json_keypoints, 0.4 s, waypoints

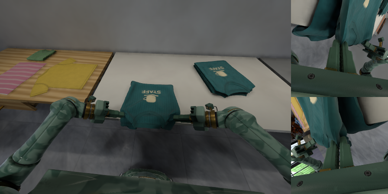R 382 -122 66, 22 82 -54, -19 -50 -84, 4. L 379 143 67, 23 -81 -54, 18 -51 84, 3. Base. Camera 166 6 487, 62 5 -78, 8 -100 0
{"right": {"points": [356.3, -220.1, 130.4, 384.4, -116.1, 76.2, 379.9, -128.3, 55.8]}, "left": {"points": [350.8, 239.5, 132.0, 380.8, 136.8, 76.4, 376.7, 148.7, 57.1]}, "base": [0.0, 0.0, 0.000]}

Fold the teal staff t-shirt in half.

{"right": {"points": [359.2, -220.0, 161.4, 387.3, -116.8, 106.1, 382.9, -127.2, 88.4]}, "left": {"points": [353.2, 239.4, 163.8, 383.9, 137.5, 107.5, 379.8, 147.5, 90.7]}, "base": [-0.2, 0.0, 0.000]}
